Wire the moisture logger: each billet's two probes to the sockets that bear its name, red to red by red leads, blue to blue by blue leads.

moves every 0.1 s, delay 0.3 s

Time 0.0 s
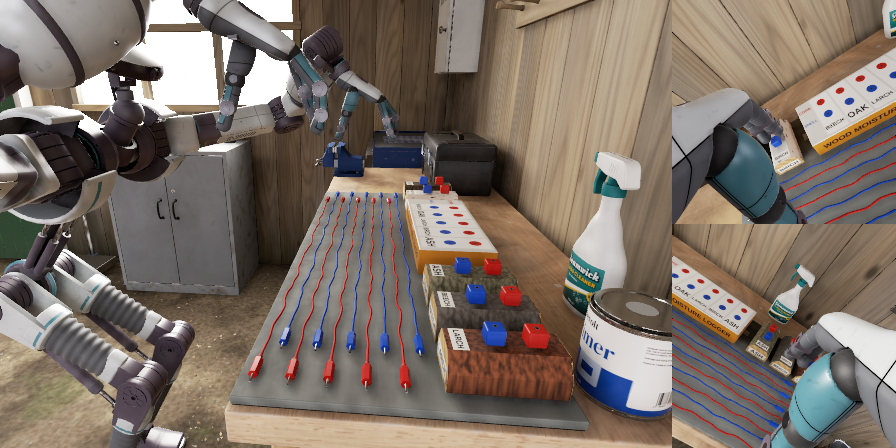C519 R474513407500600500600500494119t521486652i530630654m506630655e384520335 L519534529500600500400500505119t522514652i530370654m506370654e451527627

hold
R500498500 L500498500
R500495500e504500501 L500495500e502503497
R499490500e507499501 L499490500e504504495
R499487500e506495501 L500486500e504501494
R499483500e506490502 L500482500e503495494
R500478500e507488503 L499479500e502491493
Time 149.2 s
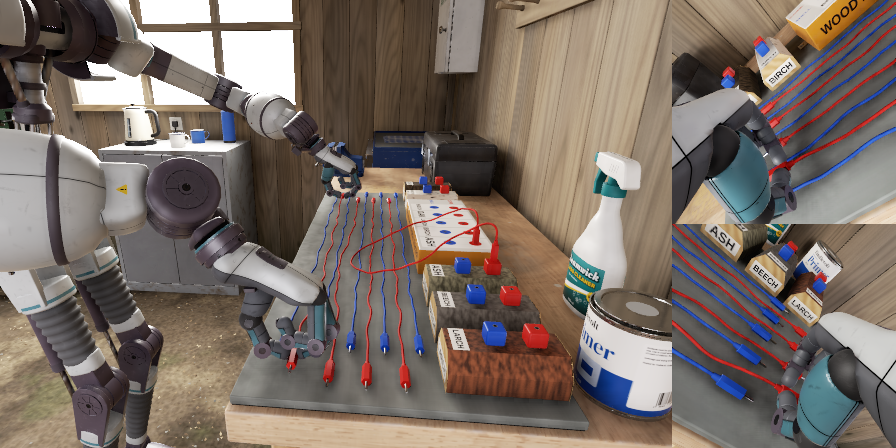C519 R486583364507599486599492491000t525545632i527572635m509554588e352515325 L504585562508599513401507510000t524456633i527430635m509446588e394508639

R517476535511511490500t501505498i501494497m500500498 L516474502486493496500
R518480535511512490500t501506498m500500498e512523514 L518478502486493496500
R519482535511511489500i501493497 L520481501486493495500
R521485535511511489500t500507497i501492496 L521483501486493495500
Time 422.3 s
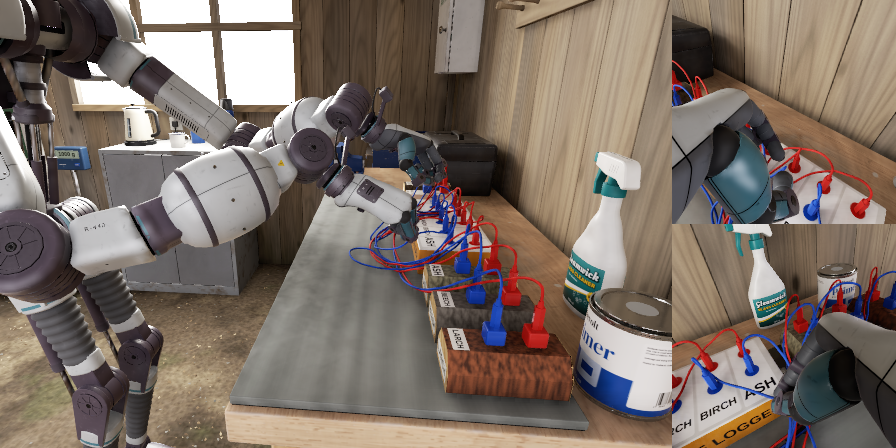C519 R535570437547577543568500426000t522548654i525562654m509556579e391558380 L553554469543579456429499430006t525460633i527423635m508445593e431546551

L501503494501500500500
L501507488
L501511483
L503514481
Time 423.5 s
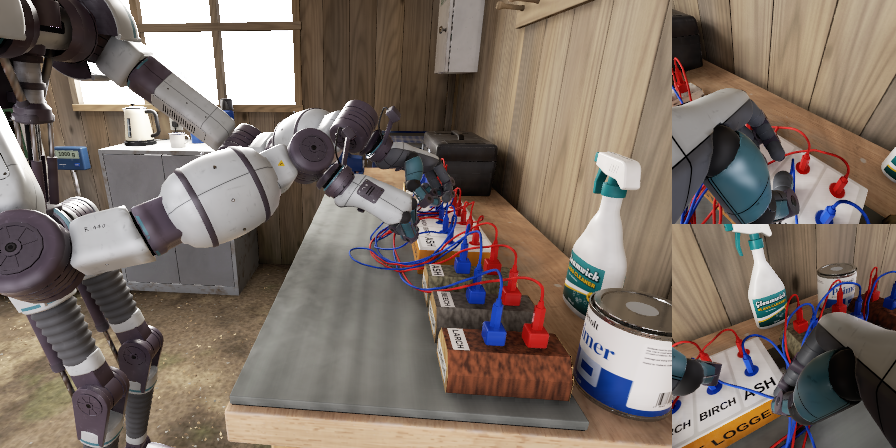C519 R535570437547577543568500426000t522548654i525562654m509556579e391558380 L555563458543579457429500430006t525460633i527423635m508445593e432546542

L501502499
L502503498
L503504497
L503504497
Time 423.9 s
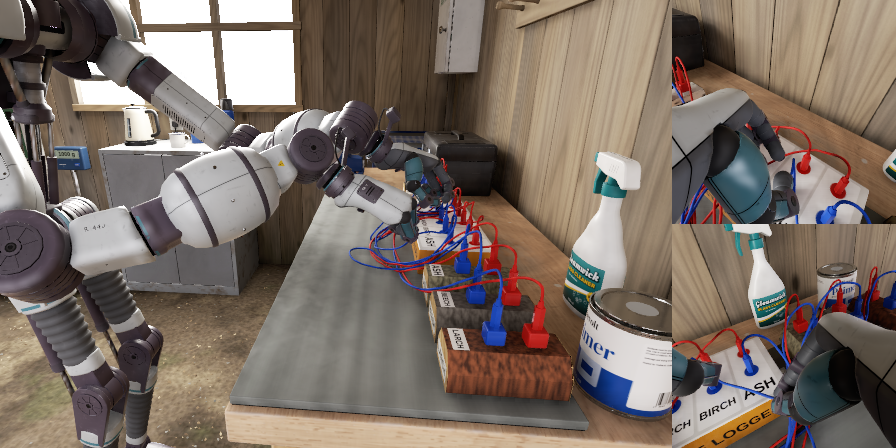C519 R535570437547577543568500426000t522548654i525562654m509556579e391558380 L556564458543579457429500429006t525460633i527423635m508445593e432546541

L502504497
L502504498
L502504498
L502505497
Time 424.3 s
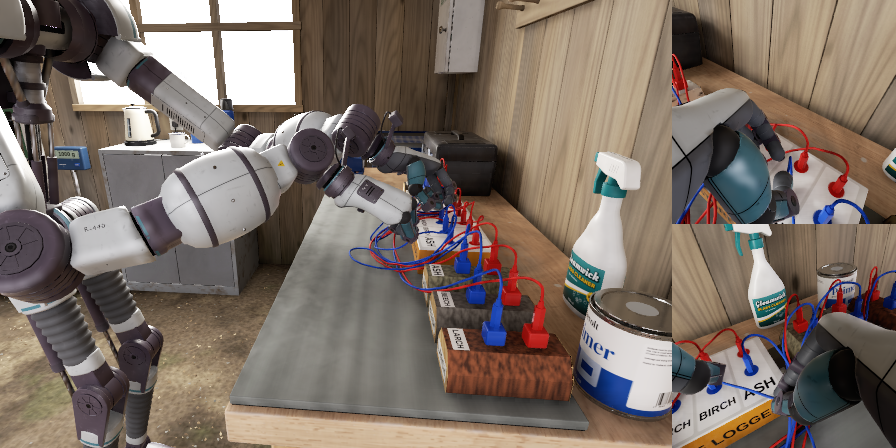C519 R535570437547577543568500426000t522548654i525562654m509556579e391558380 L557565457543579457429500429006t525460633i527423635m508445593e432546540

L502505497
L502506498
L502505499m500501499
hold
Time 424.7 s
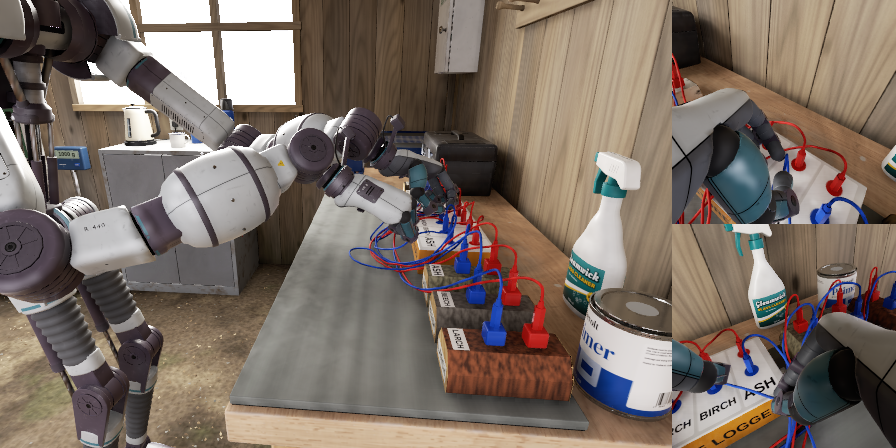C519 R535570437547577543568500426000t522548654i525562654m509556579e391558380 L558567456544579457429501429006t525460633i527423635m508445593e432546538

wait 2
Lt499497500i500503500
Lt499495500i500504500
Li500504501
Lt500496500i500505500
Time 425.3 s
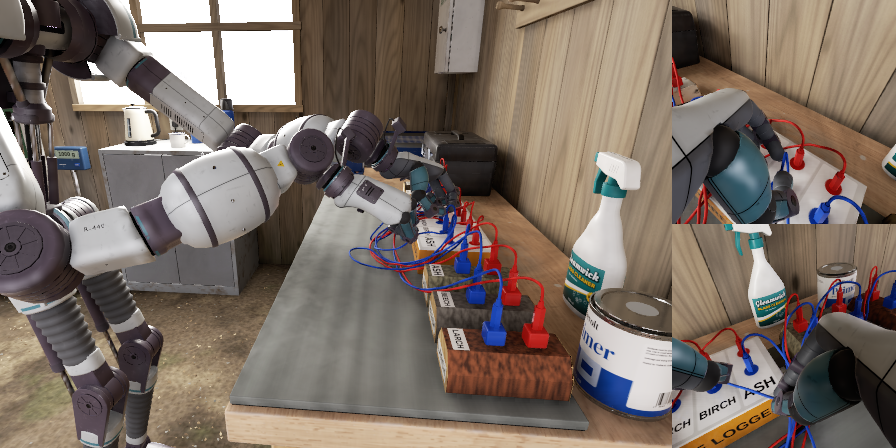C519 R535570437547577543568500426000t522548654i525562654m509556579e391558380 L558567456544579457429501429003t524459633i527424635m508446593e432546538

Lt500497500i500505500
Lt501497500i501505500
Lt500496500i500505500
Lt500496500i501505500
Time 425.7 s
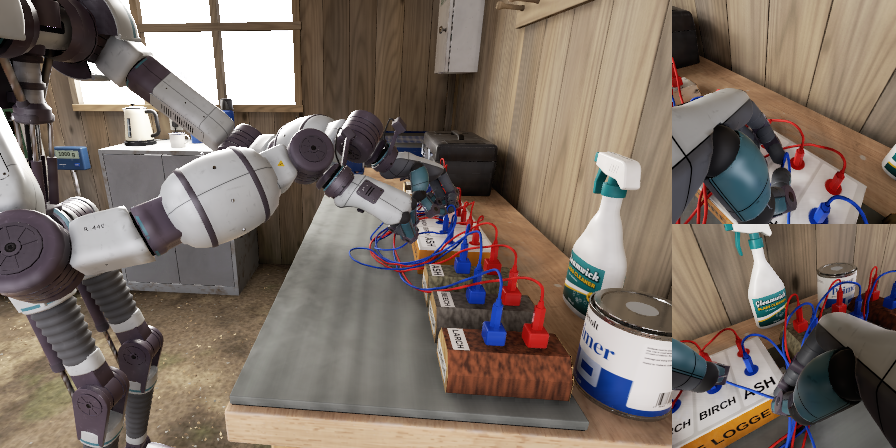C519 R535570437547577543568500426000t522548654i525562654m509556579e391558380 L558567456544579457429501429000t524455633i527429636m508446593e432546538

Lt500496499i501505499
Lt501496497i501505497
Lt502486492i503514492m500500497
Lt503478487i504521486m500501496
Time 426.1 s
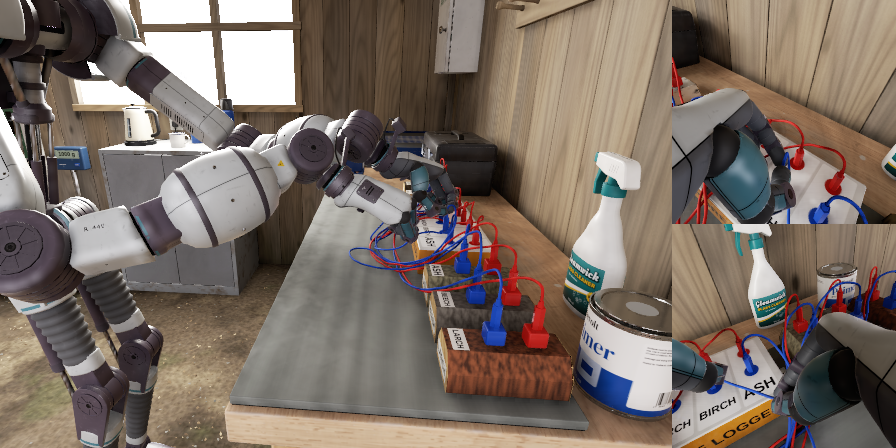C519 R535570437547577543568500426000t522548654i525562654m509556579e391558380 L558567456544579457429501429000t524453634i528432637m508446593e432546538

Lt504476485i505523484
Lm501500496
Lt504475485m501500496
Lm500500496
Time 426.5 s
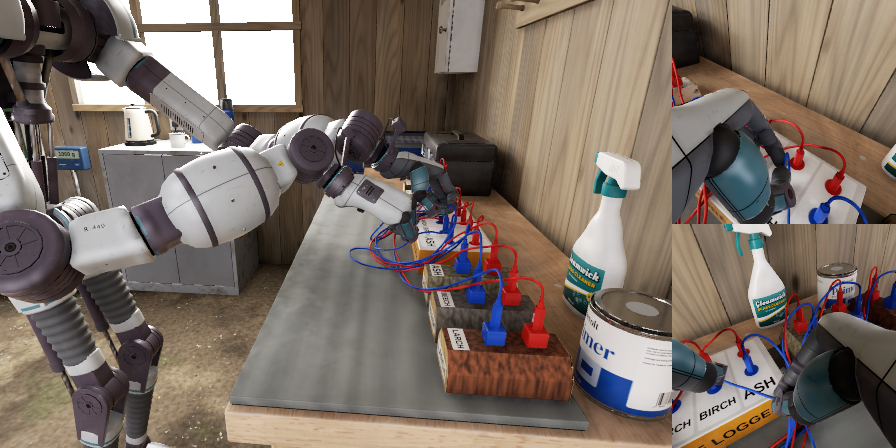C519 R535570437547577543568500426000t522548654i525562654m509556579e391558380 L558567456544579457429501429000t524453634i528433637m508447589e432546538

Lm500500496
hold
L501504499m500500496
L502506499
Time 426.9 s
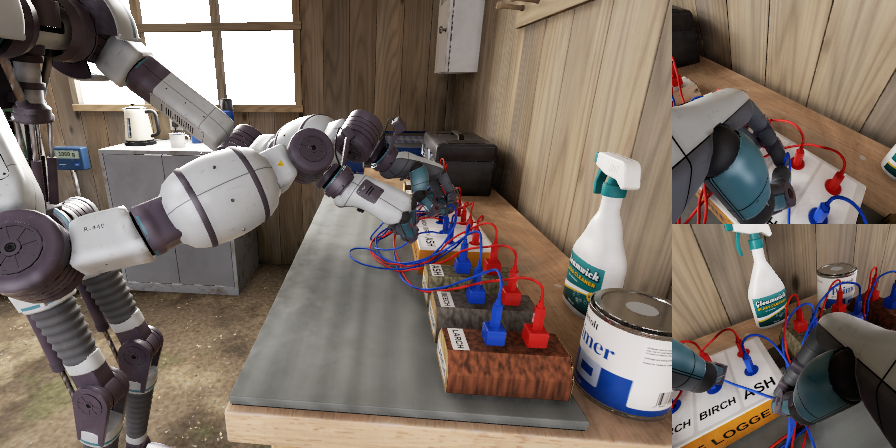C519 R535570437547577543568500426000t522548654i525562654m509556579e391558380 L558567456544579457429500429000t524453634i528433637m509446584e432546538

L501508500m500499497
L501510501
L501512502
L501511501m500499498
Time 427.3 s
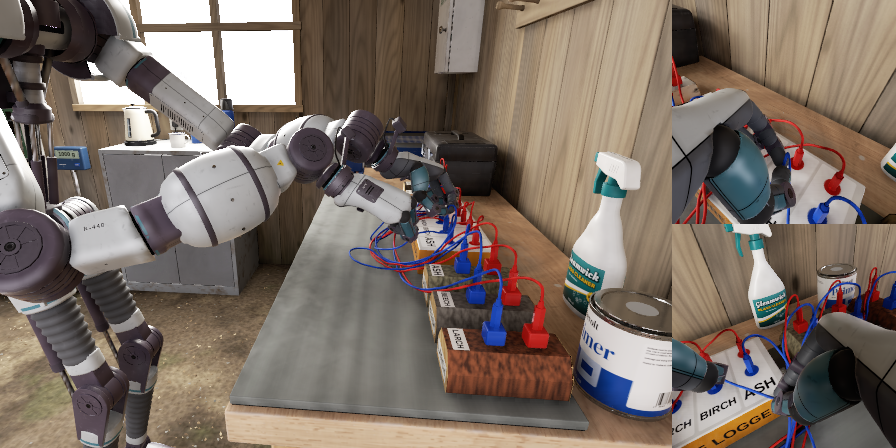C519 R535570437547577543568500426000t522548654i525562654m509556579e391558380 L558567456544579457429500429000t524453634i528433637m509446581e432546537

L500513501
L499515500
L500517500
L501516498
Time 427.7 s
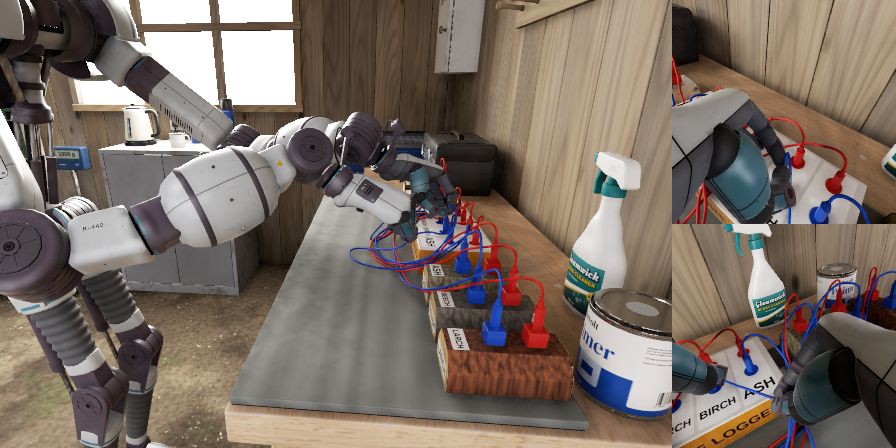C519 R534570437547577543568500426000t522548654i525562654m509556579e391558380 L558568456544578456429500429000t525453634i528433636m509445578e432546538

L503514496
hold
hold
L505512496
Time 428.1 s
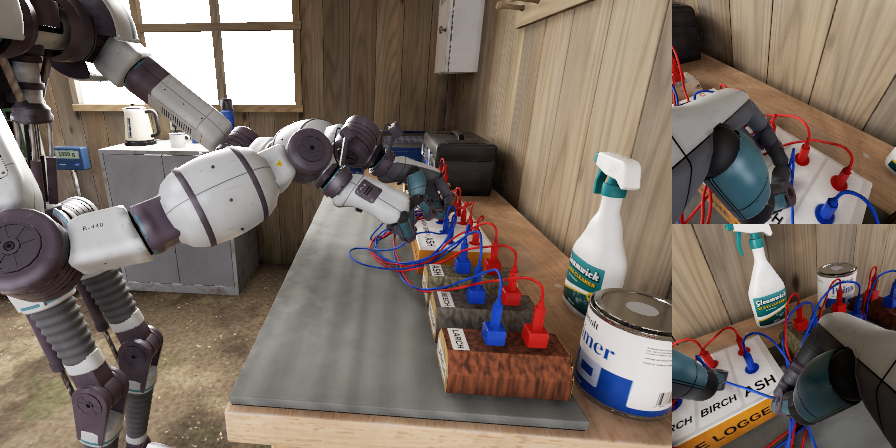C519 R534570437547577543568500427000t522548654i525562654m509556579e391558380 L557570457544578456430500429000t525452634i528434635m509445578e431547538

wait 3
L505513495
hold
L505514495
hold
L505515496
Le502498499
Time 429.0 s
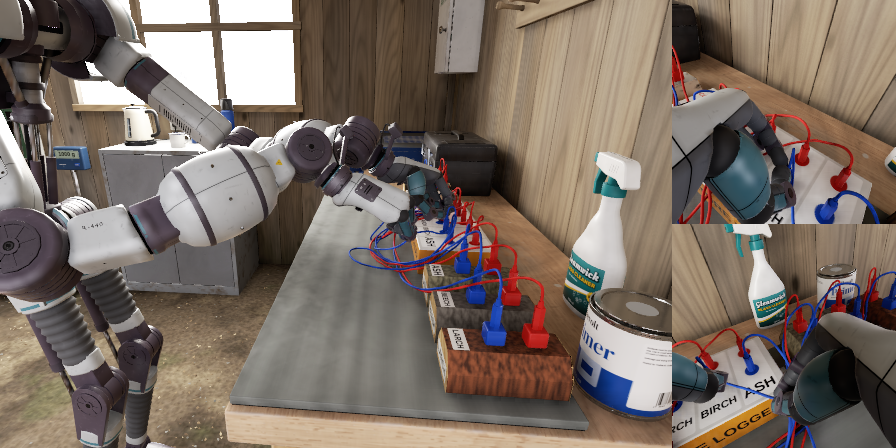C519 R534570437547577543568500426000t522548654i525562654m509556579e391558380 L557570457545578456429500429000t525452634i528434635m509445578e431548538

L504516496
L503516496
hold
L503517495
L504517494
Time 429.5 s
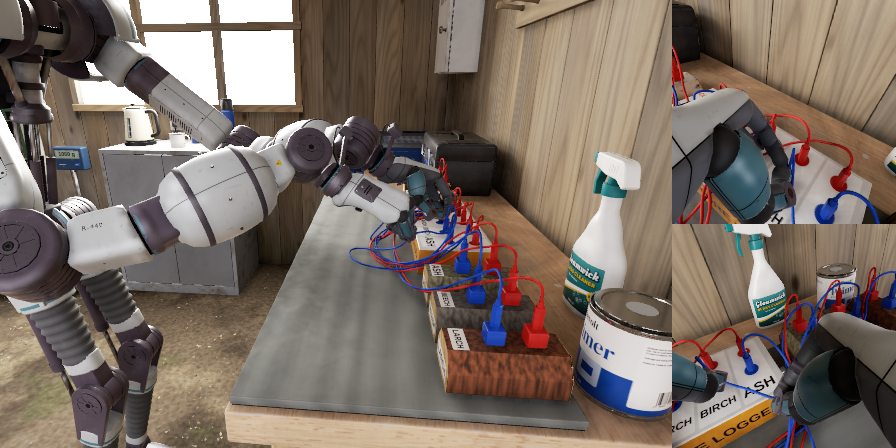C519 R534570437547577543568500426000t522548654i525562654m509556579e391558380 L557570457545578456430500429000t525452634i528434635m509445578e431547539

hold
hold
L504517495
hold
hold
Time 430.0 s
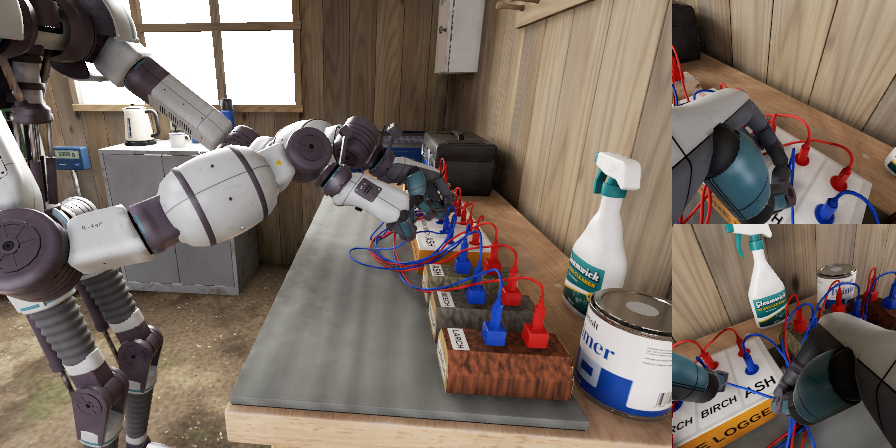C519 R534570437547577543568500426000t522548654i525562654m509556579e391559380 L557570457545578456430500429000t525452633i528434635m509445578e431547539

L503512497t503477486i504521487
L502509498t502482490i503516491
L502508498t501494497i501506497
Lt500501500i500500499
Li500499500
Lt500501500
